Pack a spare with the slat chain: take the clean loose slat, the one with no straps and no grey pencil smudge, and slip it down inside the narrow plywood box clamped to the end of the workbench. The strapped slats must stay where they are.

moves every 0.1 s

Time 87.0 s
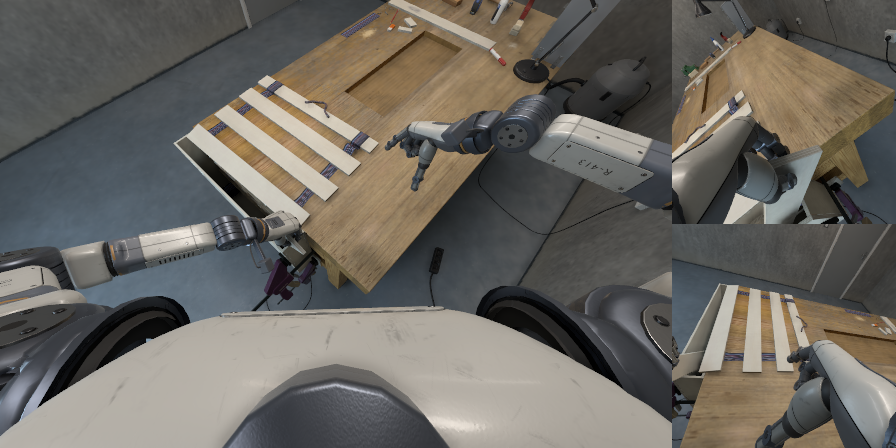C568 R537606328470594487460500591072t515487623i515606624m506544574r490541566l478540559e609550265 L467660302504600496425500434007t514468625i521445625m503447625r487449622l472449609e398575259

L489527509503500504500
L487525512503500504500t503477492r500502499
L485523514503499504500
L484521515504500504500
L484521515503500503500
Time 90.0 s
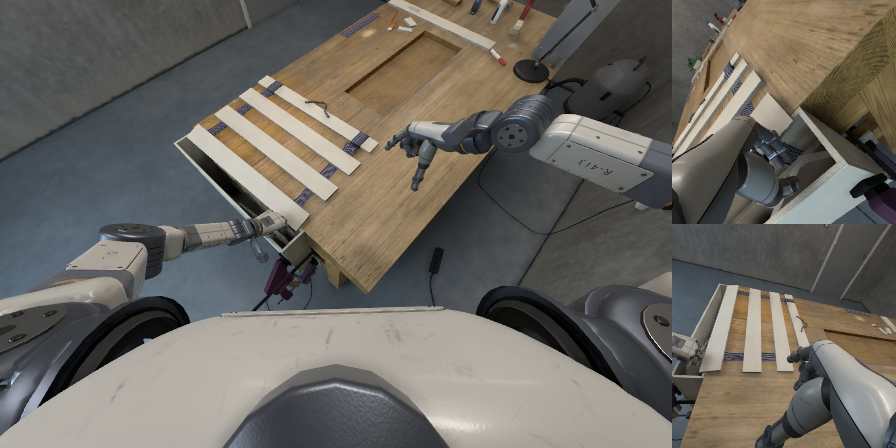C568 R537606328470594487460500591072t515487623i515606624m506544574r490541566l478540559e609550265 L446694322489599509425498434020t515473625i521438625m503439625r487441622l472440609e418588273

Lm501497500l500493500
Ll500497500
Lt500498499
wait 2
L500499500
L500494500
L500486500
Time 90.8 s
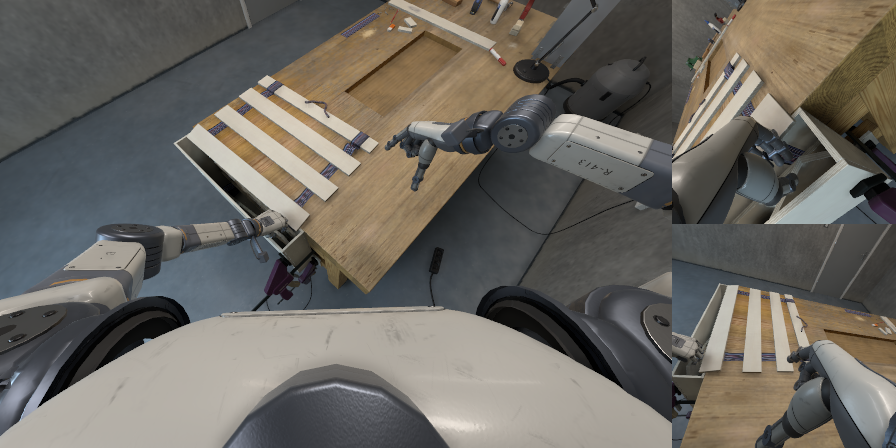C568 R537606328470594487460500591072t515487623i515606624m506544574r490541566l478540559e609550265 L446693322489599509425498434017t515469624i521437625m504437625r487437621l472435609e417588273

L500475500
L499466499
L495461496
L493463492
L491467489
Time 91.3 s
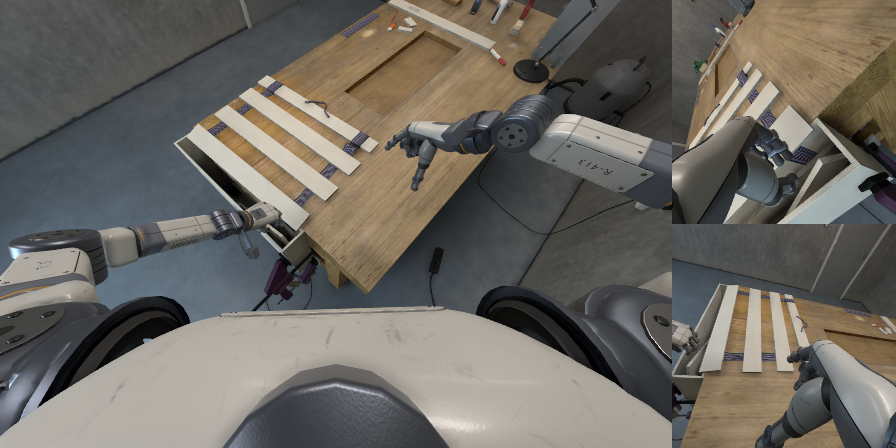C568 R537606328470594487460500591072t515487623i515606624m506544574r490541566l478540559e609550265 L444676320489599510425498434017t515469624i521437625m504437625r487437621l472435609e403577266

L491474489
L493481492
L496489495
L498496497
hold
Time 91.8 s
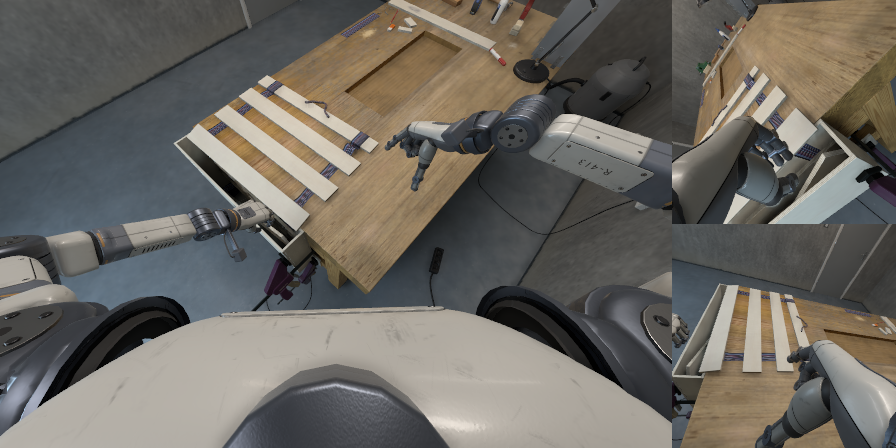C568 R537606328470594487460500591072t515487623i515606624m506544574r490541566l478540559e609550265 L441667316489599510425498434017t515469624i521437625m504437625r488437621l472435609e397571262

hold
hold
hold
L500501501
hold
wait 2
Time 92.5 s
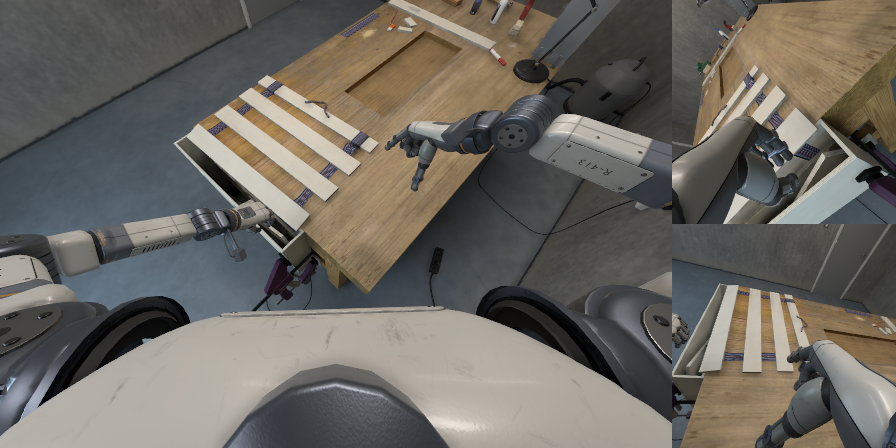C568 R537606328470594487460500591072t515487623i515606624m506544574r490541566l478540559e609550265 L441667317489599510425498434017t515469624i521437625m504437625r487437621l472435609e397571262

hold
hold
hold
hold
hold
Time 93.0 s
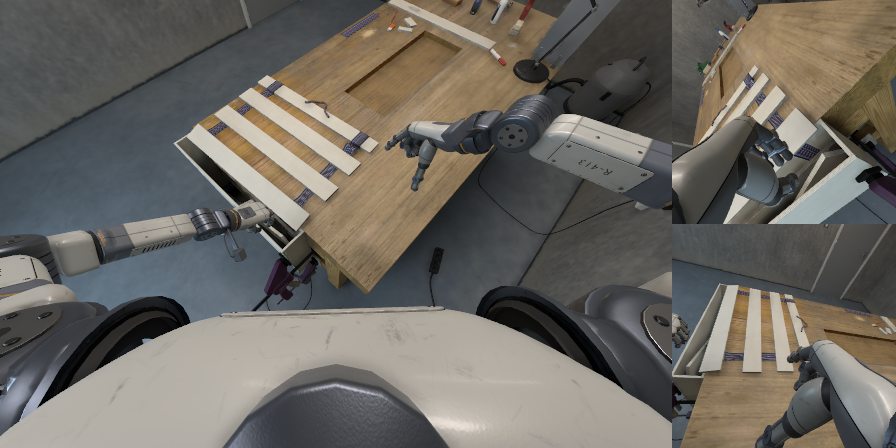C568 R537606328470594487460500591072t515487623i515606624m506544574r490541566l478540559e609550265 L441667317489599510425498434017t515469624i521437625m504437625r487437621l472435609e397571262

hold
hold
hold
hold
hold
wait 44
done
